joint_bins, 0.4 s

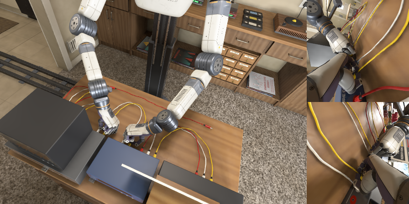R joints 36 18 -61 65 42 -37 -59, 603 -66 821, 51 -23 -83, 8 97 -22, 0, tips 19 38 105, 20 52 106, 7 45 63, -10 43 56, -22 42 51. L joints 31 13 -39 52 83 -42 -114, 614 59 823, 52 -15 -84, 8 99 -12, 0, tips 18 -35 105, 20 -50 107, 7 -45 63, -10 -43 56, -22 -42 51. Torso joints 871. Camera 916 187 1572, -60 -10 -79, -30 95 10

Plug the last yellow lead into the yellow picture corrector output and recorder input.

123 132 129 140 118 125 137 0 128 128 128 128 128 128 128 128 128 128 128 128 128 128 128 121 134 126 144 123 130 137 0 128 128 128 128 129 128 128 128 128 128 128 128 128 128 128 128
